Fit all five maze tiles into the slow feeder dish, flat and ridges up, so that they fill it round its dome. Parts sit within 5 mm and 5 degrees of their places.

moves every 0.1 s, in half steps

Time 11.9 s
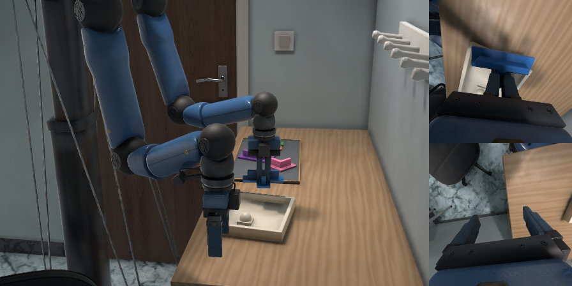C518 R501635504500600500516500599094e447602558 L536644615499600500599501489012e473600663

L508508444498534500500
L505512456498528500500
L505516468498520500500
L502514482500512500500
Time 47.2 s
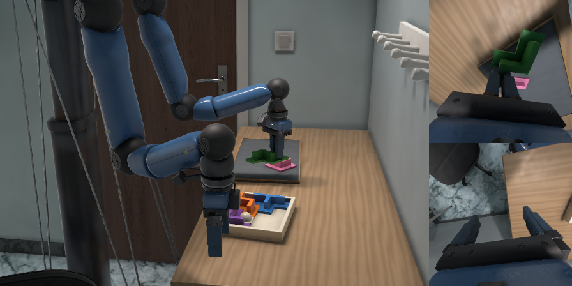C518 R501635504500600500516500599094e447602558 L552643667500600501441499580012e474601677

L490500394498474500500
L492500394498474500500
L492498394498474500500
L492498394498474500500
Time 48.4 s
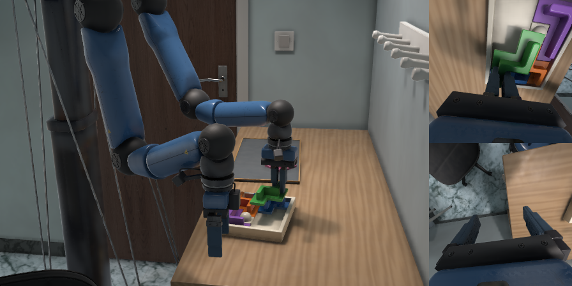C518 R501635504500600500516500599094e447602558 L545646597500600500406500533012e484592650

L499514467500492500500
L499510485498496500500
L498508498
L500508502
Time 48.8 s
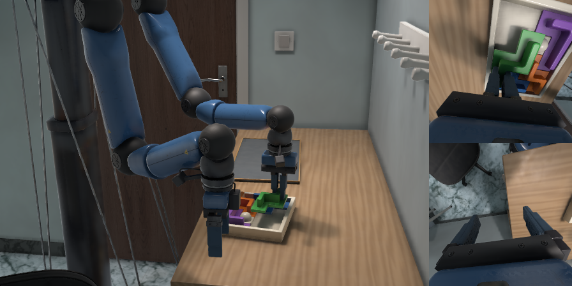C518 R501635504500600500516500599094e447602558 L544649594500600500405500530012e485590647

hold
L500502500
hold
hold
hold
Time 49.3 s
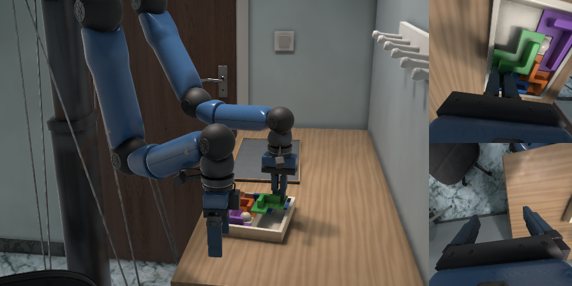C518 R501635504500600500516500599094e447602558 L545649594500600500405500530012e485590647

L500506500
L500516500
L500524500502500500500
L500526500
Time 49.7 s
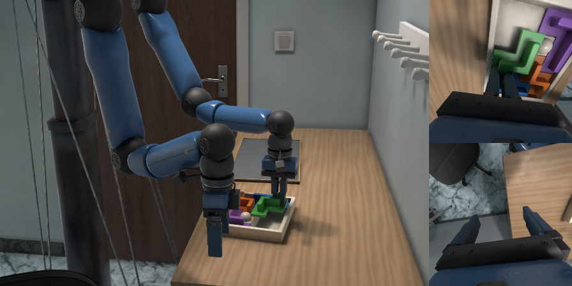C518 R501635504500600500516500599094e447602558 L545652594500600500405500530012e486590647

L500522500
L502516500
L504510501
L502508500
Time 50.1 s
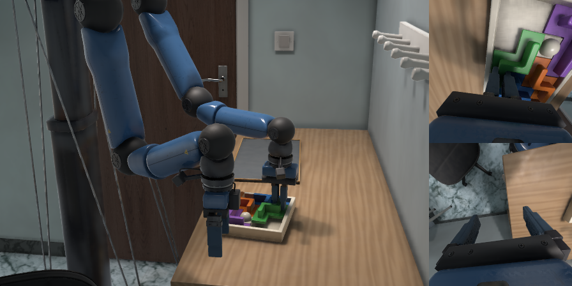C518 R501635504500600500516500599094e447602558 L545657594500600501405499530012e486589647

L500508500
L500510500
L500510498
L500508500
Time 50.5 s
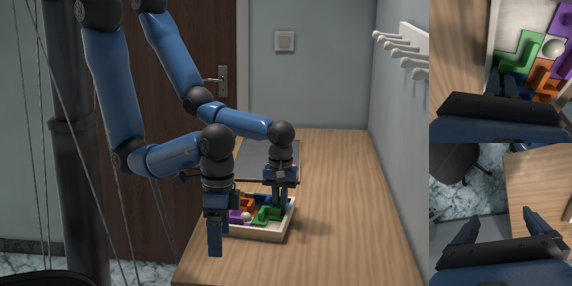C518 R501635504500600500516500599094e447602558 L545659594500600501405500530012e487589646

hold
hold
L500504502500500500510
L500502502502500500506
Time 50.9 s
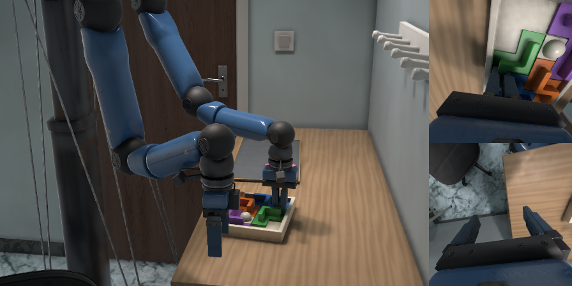C518 R500635504500600500516500599094e447602558 L545659593500600500405500530012e486589647

L500502502502500500500
hold
hold
hold
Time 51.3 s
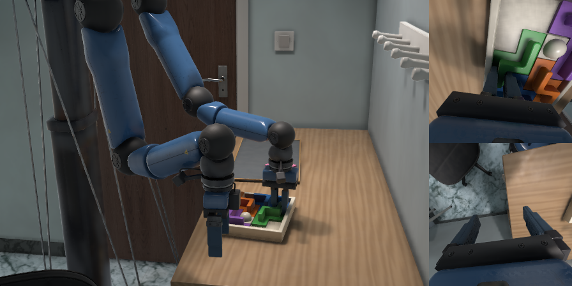C518 R501635504500600500516500599094e447602558 L545660594500600501405500530018e486589646

hold
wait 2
L500492500
L500482500
L500470502
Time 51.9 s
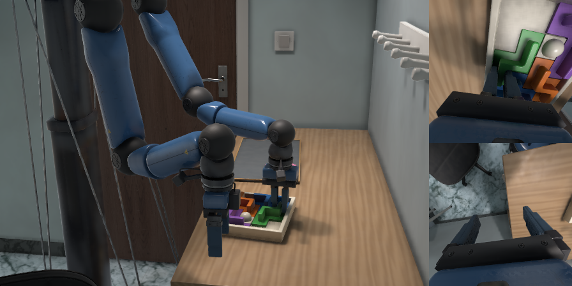C518 R501635504500600500516500599094e447602558 L545658594500600501405500530018e486589647

L499460504500502500500
L502458521500504500500
L507460544500508500512
L512468568500512500500
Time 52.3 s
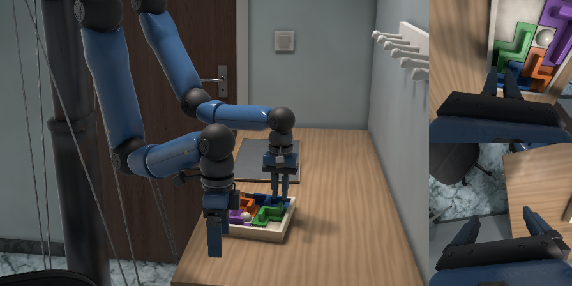C518 R501635504500600500516500599094e447602558 L546649599500600500406500534018e485592650

L516478587500514500500
L516490596500516500500
L516498598502516500500
L516500598502516500500
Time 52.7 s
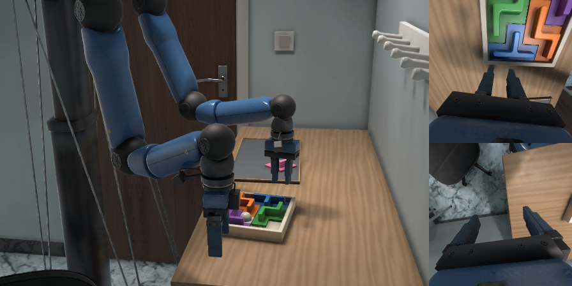C518 R501635504500600500516500599094e447602558 L550646619500600500411500545030e482596660

L518500598500516500500
L516500598500518500500
L516500598502518500500
L516500598502516500500
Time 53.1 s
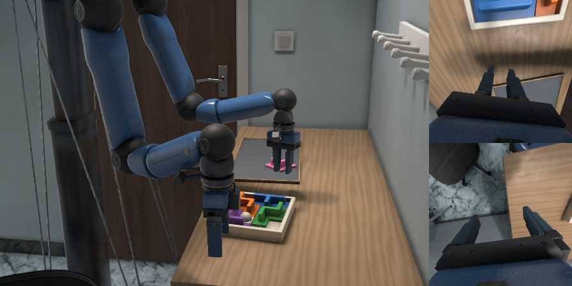C518 R501635504500600500516500599094e447602558 L553646638500600500416500555030e479598669

L518500598500516500500
L518500598500516500500
L516500598500516500500
L516502598502518500500
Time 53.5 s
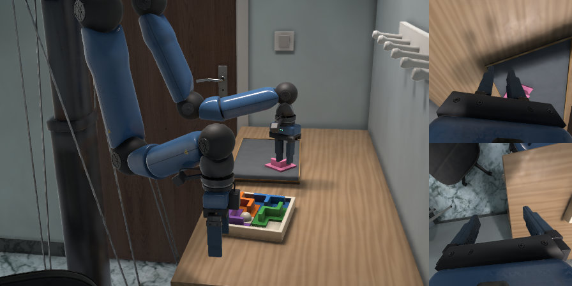C518 R501635504500600500516500599094e447602558 L558646663500600499425500566030e480599675

L516506596502518500500
L517512592500516500500
L516516587500514498500
L512518570502512498500
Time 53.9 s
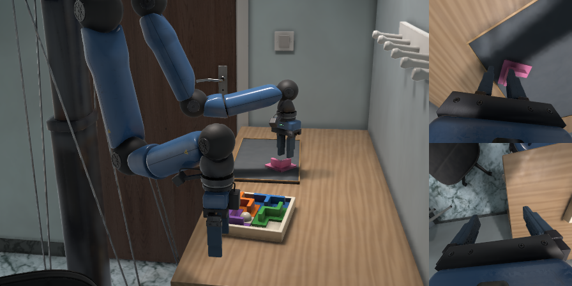C518 R501635504500600500516500599094e447602558 L562649684500600499434501575030e482598681

L508516551502510500500
L506512530
L503508515
hold
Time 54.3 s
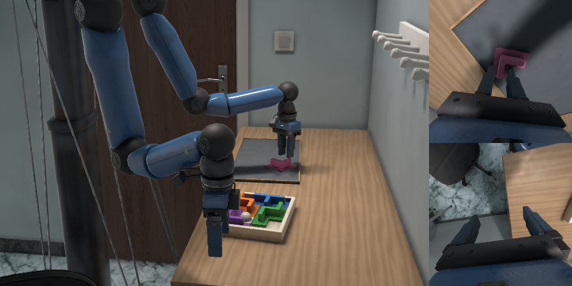C518 R501635504500600500516500599094e447602558 L563652691500600500437500578030e484598684

L500500500
hold
hold
L500510500
L498520500
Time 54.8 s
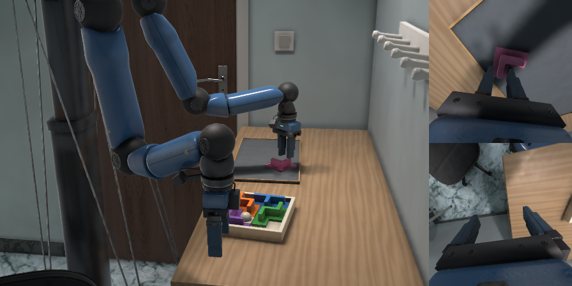C518 R501635504500600500516500599094e447602558 L563653691500600500437500578030e484598684

L498530500
L498534500
L500526502
L500516502
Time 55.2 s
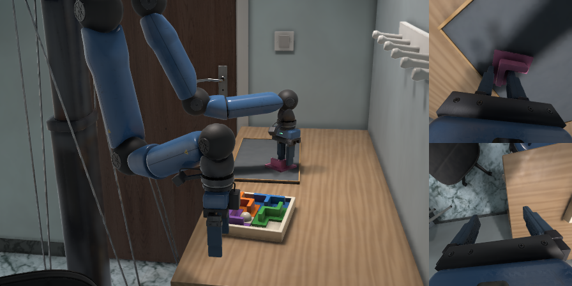C518 R501635504500600500516500599094e447602558 L563659692500600500437500578030e483598684

L500508500
hold
hold
L500500500500502500470
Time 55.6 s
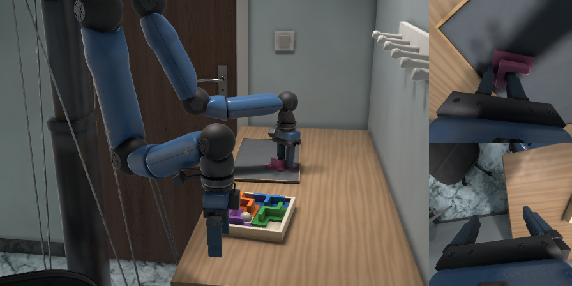C518 R501635504500600500516500599094e447602558 L563660691500600500437500578030e484598684

hold
hold
hold
hold
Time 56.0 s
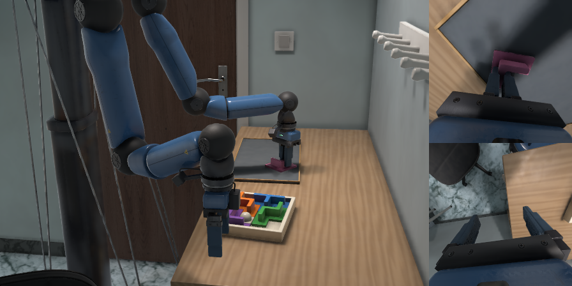C518 R501635504500600500516500599094e447602558 L563660692500600500438500578012e484598684

hold
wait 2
L500488500
L498476500
L498462498
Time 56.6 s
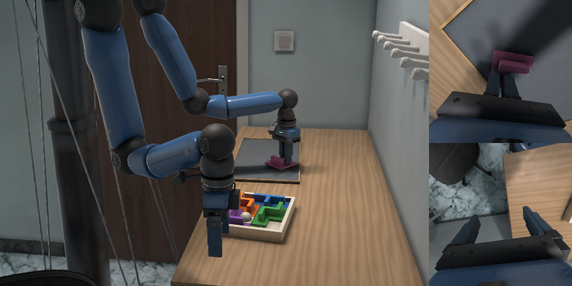C518 R501635504500600500516500599094e447602558 L563657691500600500438500578012e483598684

L497452493500498500500
L495448476500496500500
L491450455500494500500
L485460427500490500500
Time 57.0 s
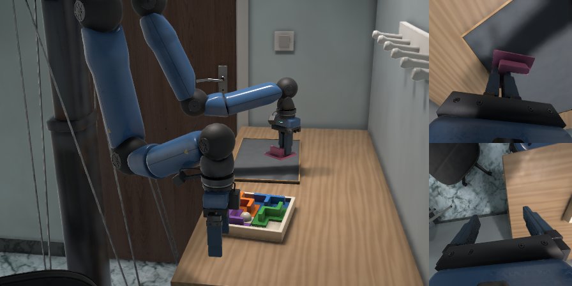C518 R501635504500600500516500599094e447602558 L562647686500600500436500577012e482598682

L481472406500486500500
L479486397500484500500
L479496395498486500500
L479500395498486502500
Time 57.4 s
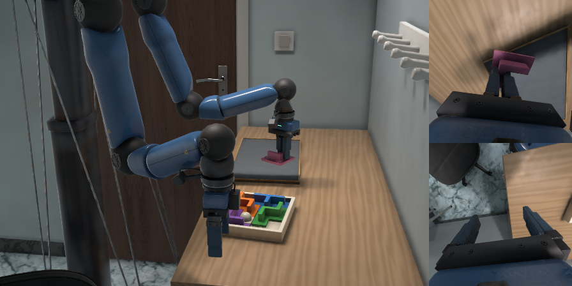C518 R501635504500600500516500599094e447602558 L557643664501600501428500569012e479599676

L479500395498484502500
L479500395500484500500
L478500395500486500500
L478500395498486500500
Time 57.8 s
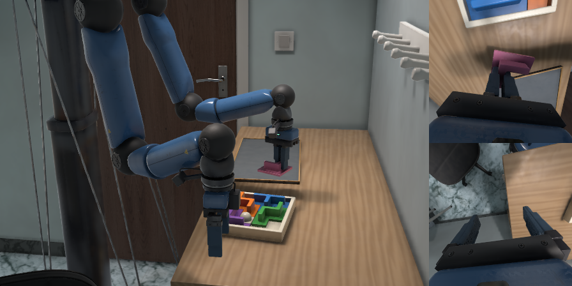C518 R501635504500600500516500599094e447602558 L551643638500600501419500559012e479599669

L479498395498484500500
L479498395498484500500
L479498395498486500500
L480500393500486500500
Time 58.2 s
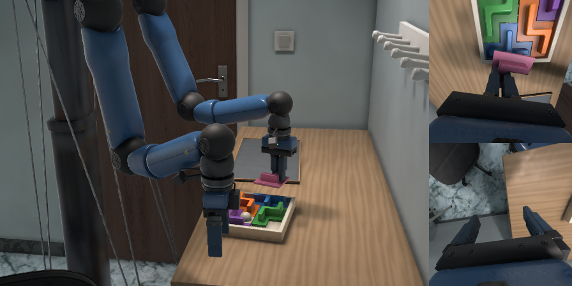C518 R501635504500600500516500599094e447602558 L547643614500600500413500549012e480596660

L478500393500484500500
L478498395498484500500
L479498397498486500500
L481504400500486500500
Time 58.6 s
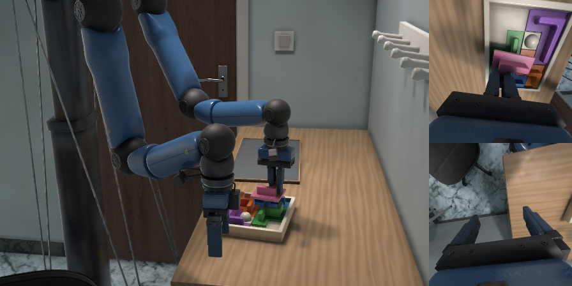C518 R501635504500600500516500599094e447602558 L542644590500600501408500538012e484591648

L481508406500486500500
L485512425498490500500
L489516446498492500500
L495514468
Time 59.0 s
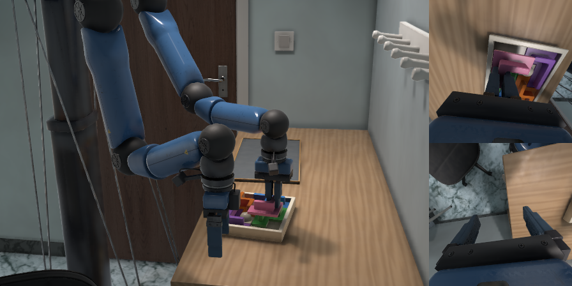C518 R501635504500600500516500599094e447602558 L538647576500600501405500532012e486584636

L497510487
L499508496
L500508500
L500506500
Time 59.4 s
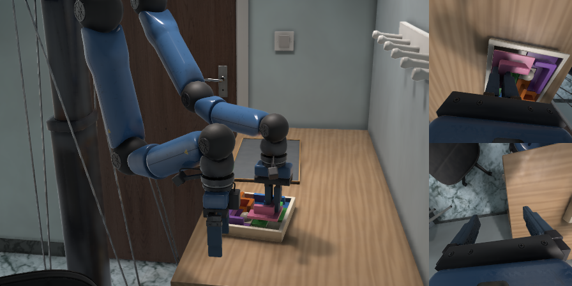C518 R501635504500600500516500599094e447602558 L538649574500600501405500531012e487583635

hold
hold
L500500502
hold
hold
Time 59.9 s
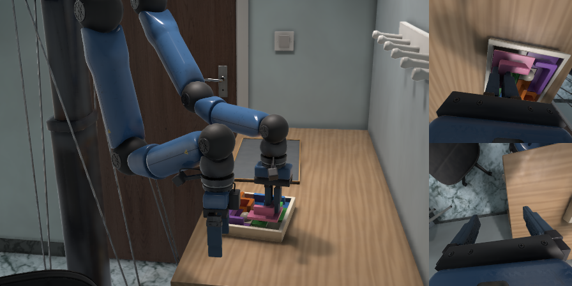C518 R501635504500600500516500599094e447602558 L538649574500600501405500531012e487583635

hold
L500510502496498501500
L500520502493498503500
L499526504493500503500
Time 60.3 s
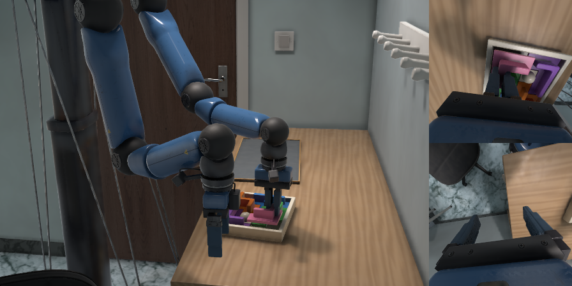C518 R501635504500600500516500599094e447602558 L538652574499600497405500530012e487584636

L502526502495500503500
L502524498
L503516495498500500500
L501512496
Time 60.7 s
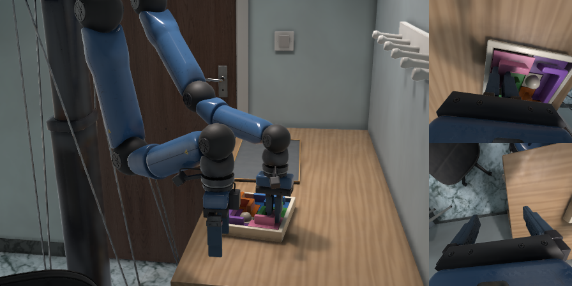C518 R501635504500600500516500599094e447602558 L539657574498600496405500530012e488583636

L500508498
L498512500
L498516500
L498520500
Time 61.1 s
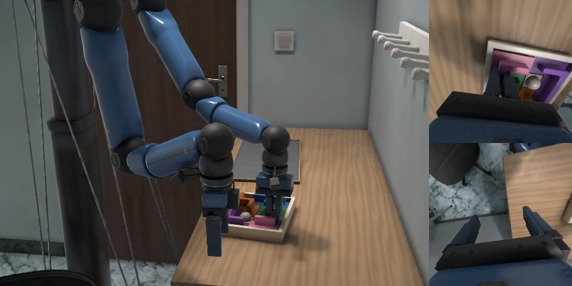C518 R500635504500600500516500599094e447602558 L539657574499600497405500530012e488582635

L498524500
L498524500
hold
hold
L500512502
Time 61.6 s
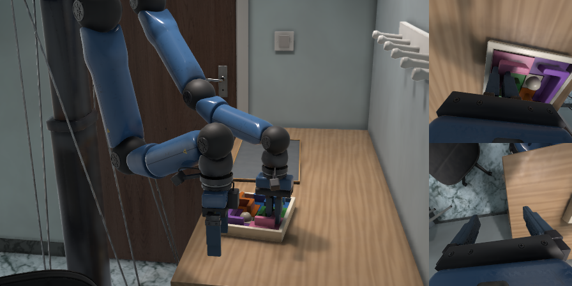C518 R500635504500600500516500599094e447602558 L539658574499600497405500530012e489581634

L500504502
L498498500
L498492500
L500492502
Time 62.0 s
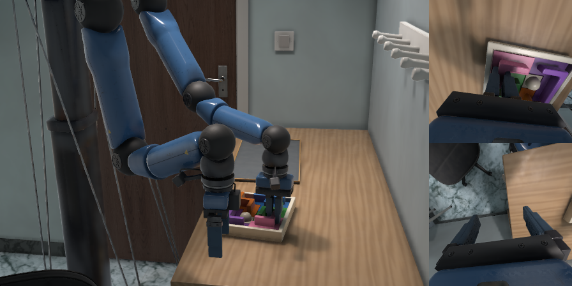C518 R501635504500600500516500599094e447602558 L539657574498600495405500530012e488583636

L500494502
hold
hold
hold
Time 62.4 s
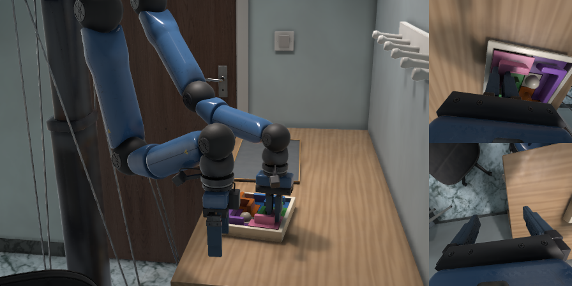C518 R501635504500600500516500599094e447602558 L539656574498600495405500530012e488583636

L500502500
L498504498498500502500
L498506498
L500506500
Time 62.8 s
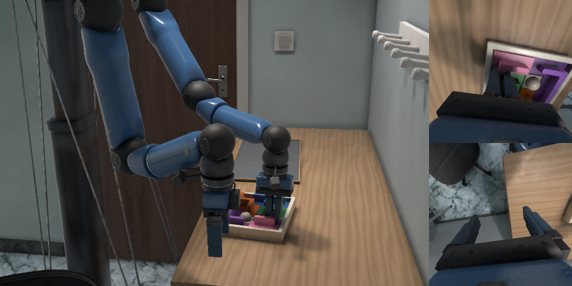C518 R501635504500600500516500599094e447602558 L538658574498600494405499530012e488583636

L500508500
L500510500
L500510500
L500508500
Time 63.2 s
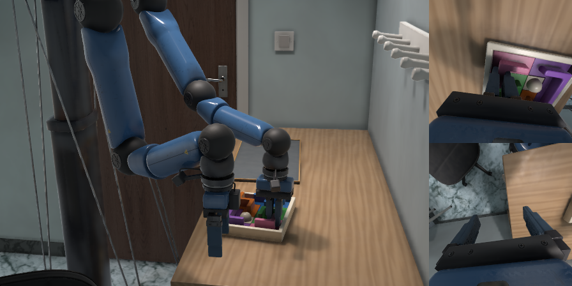C518 R501635504500600500516500599094e447602558 L539659574498600495405499530012e489582635

hold
L500506502
hold
hold
L500498502
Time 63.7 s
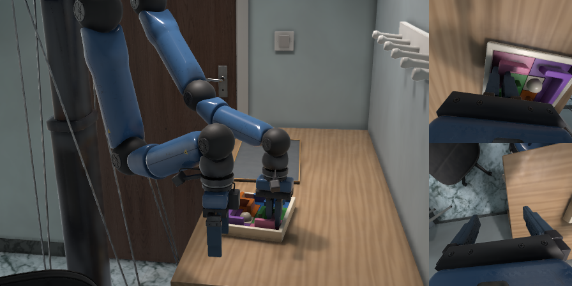C518 R500635504500600500516500599094e447602558 L539659574498600495405500530012e489582635

L500490502
L500484500
L498486500
L498492500
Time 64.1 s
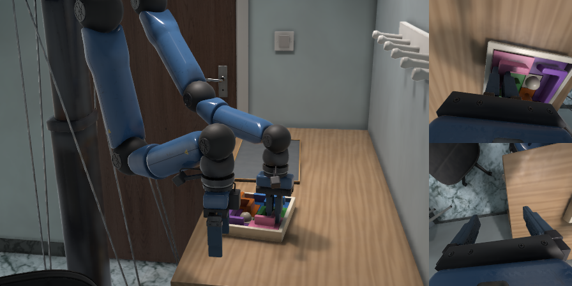C518 R501635504500600500516500599094e447602558 L538657574498600494405499530012e488583636

L500496500
L500496500
L500498500
hold
hold
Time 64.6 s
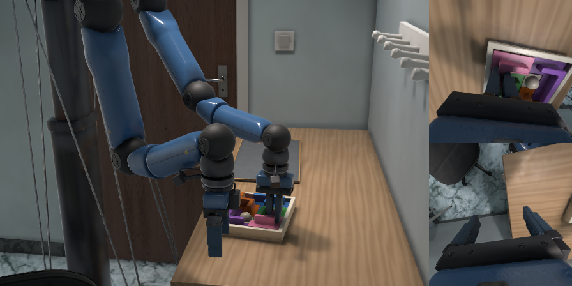C518 R501635504500600500516500599094e447602558 L539656574498600494405499530012e488583636

hold
L500502500
L500504500
L500506500
L500506500
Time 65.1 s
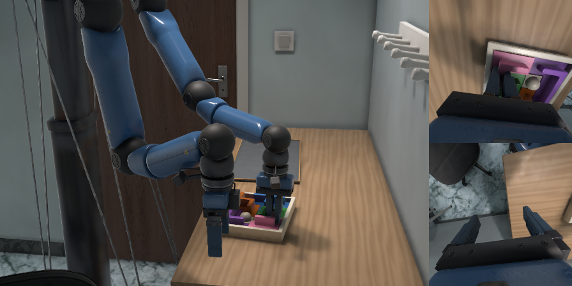C518 R501635504500600500516500599094e447602558 L539657574498600494405499530012e488583636

L500508500
L500510500
L500510500
L500508502
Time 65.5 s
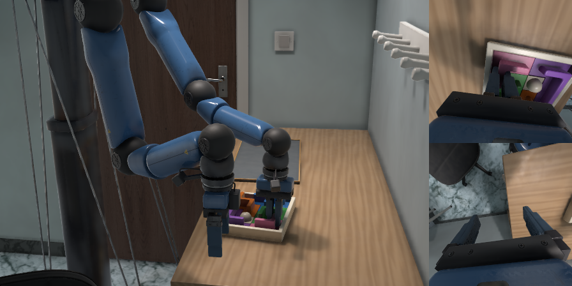C518 R501635504500600500516500599094e447602558 L539659574498600495405499530012e489582635

hold
hold
hold
L500498502
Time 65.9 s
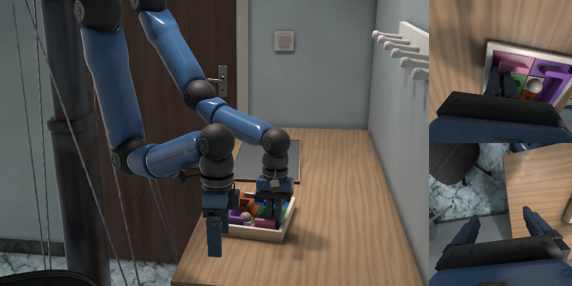C518 R500635504500600500516500599094e447602558 L539659574498600495405500530012e489582635

L500490502
L500484500
L498486500
L498492500
